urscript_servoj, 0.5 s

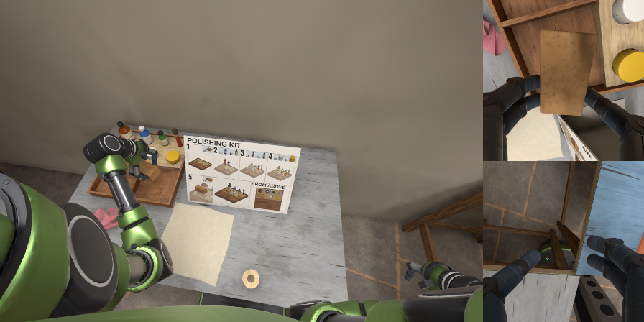R joints 74 -15 133 33 -110 102, 190 -482 162, -13 -13 -98, -95 -26 16, 53, tips 0 -36 146, 12 34 146, -12 34 146. L joints 37 4 111 32 -90 131, 458 432 150, 0 -1 -100, 95 -32 0, 45, tips 0 30 145, 12 -31 147, -12 -31 147. Torso joints 696. Base. Camera 100 11 887, 52 8 -85, 16 -99 0
servoj([1.2964, -0.2596, 2.3162, 0.5745, -1.9129, 1.7755]) # right
rq_move(147) # right
set_thumb([0.000, -0.036, 0.146]) # right
set_index([0.012, 0.034, 0.146]) # right
set_middle([-0.012, 0.034, 0.146]) # right
servoj([0.6489, 0.0650, 1.9337, 0.5659, -1.5655, 2.2941]) # left
rq_move(165) # left
set_thumb([0.000, 0.030, 0.145]) # left
set_index([0.012, -0.031, 0.147]) # left
set_middle([-0.012, -0.031, 0.147]) # left
set_torso([0.696])
set_base([0.000, 0.000, 0.0000])

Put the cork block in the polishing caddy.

servoj([1.2975, -0.2602, 2.3168, 0.5743, -1.9131, 1.7742]) # right
set_index([0.012, 0.035, 0.146]) # right
set_middle([-0.012, 0.035, 0.146]) # right
servoj([0.7182, 0.4094, 1.4002, 0.5084, -1.3227, 2.3160]) # left
rq_move(194) # left
set_thumb([0.000, 0.016, 0.142]) # left
set_index([0.012, -0.019, 0.144]) # left
set_middle([-0.012, -0.019, 0.144]) # left
set_base([0.000, 0.000, -0.0002])
